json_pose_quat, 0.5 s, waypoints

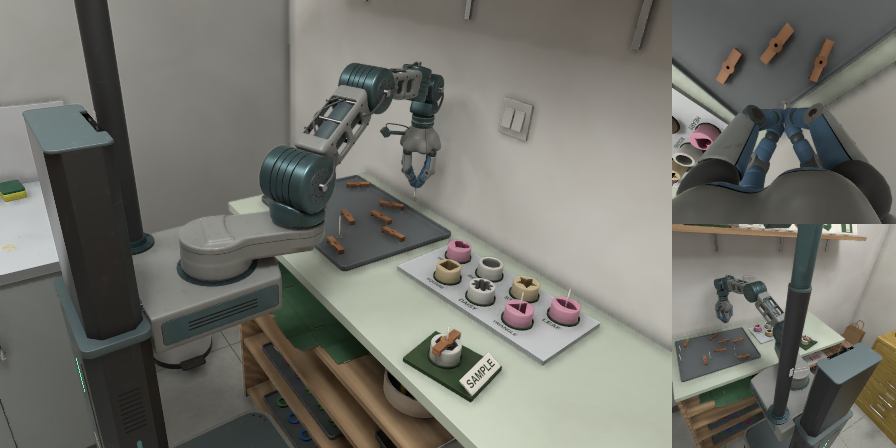R 705 129 129, 0 0 -100, 100 6 0, 0, tips 0 -6 157, 8 0 157, 0 11 158, -8 0 158. Base. Camera -273 -868 713, 51 72 -47, 82 -57 3
{"arm": {"position": [0.705, 0.129, 0.129], "rotation": [0.000, 0.684, 0.729, 0.003], "gripper": 0.000, "thumb": [0.000, -0.006, 0.157], "index": [0.008, 0.000, 0.157], "middle": [0.000, 0.011, 0.158], "ring": [-0.008, 0.000, 0.158]}, "base": [0.000, 0.000, 0.000]}

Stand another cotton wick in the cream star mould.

{"arm": {"position": [0.687, -0.069, 0.139], "rotation": [-0.002, 0.684, 0.729, -0.002], "thumb": [0.000, 0.004, 0.152], "index": [-0.007, 0.000, 0.149], "middle": [0.000, -0.006, 0.148], "ring": [0.008, 0.000, 0.148]}}
